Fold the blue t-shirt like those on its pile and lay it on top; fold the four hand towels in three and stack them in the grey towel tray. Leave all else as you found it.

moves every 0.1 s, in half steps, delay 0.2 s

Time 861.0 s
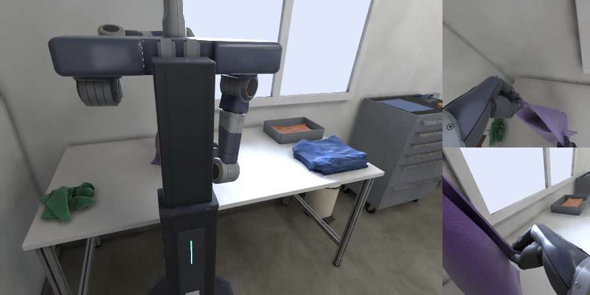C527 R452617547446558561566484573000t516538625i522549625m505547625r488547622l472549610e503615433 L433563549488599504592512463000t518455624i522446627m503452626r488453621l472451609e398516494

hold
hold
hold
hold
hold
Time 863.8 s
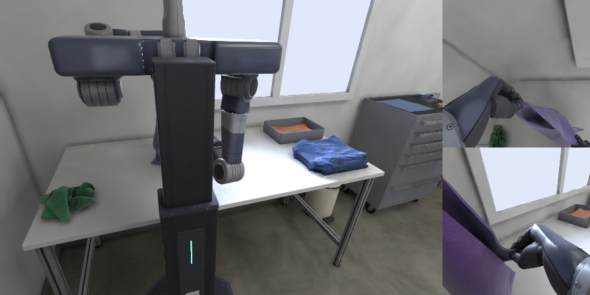C527 R455613545446568550549477584000t516539624i522550626m504547625r488547622l472549610e509616436 L428564544490599505583511446000t518455624i522446627m503452626r488453621l472451609e386515490

R512484494498482484500 L484506480498520500500
R512482494498482486500 L484506480498520498500
R512482494496482486500 L484506482498518498500
R512480494496482484500 L484508482498518500500
R514480494498482484500 L484510480500520500500e462518483
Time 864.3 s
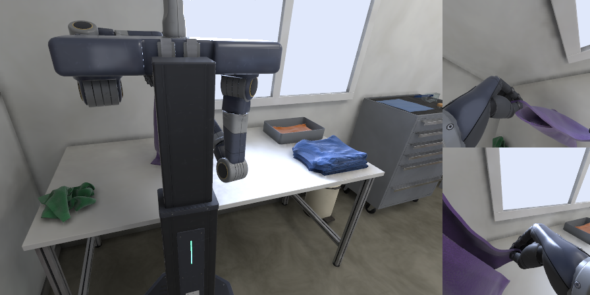C527 R459609544449577539531474592000t516539624i522550626m504547625r488547622l472549610e512617441 L423566539492600506572510432000t518455624i523446627m503452626r488453621l472451609e376515484

R512480494498484484500 L486510480500520498500e460530485
R512478494498484484500 L484512480498520498500e464526483
R510476492496482486500 L484512482498520500500
R510478494496482486500 L486512482500520500500
R508478494498482484500 L488512480500518500500
